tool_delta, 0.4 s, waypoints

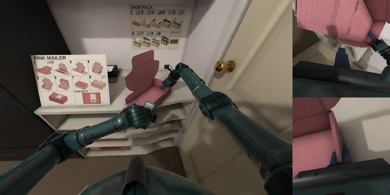R 122 415 621, -42 84 34, 62 -1 78, 9. L 31 395 338, 28 70 65, 39 -71 59, 0. Base. Head -5 40. Camera 1196, 0 64 77, 100 0 0

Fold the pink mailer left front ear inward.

R497500504500501500491 L549508514501495501500 B500500500
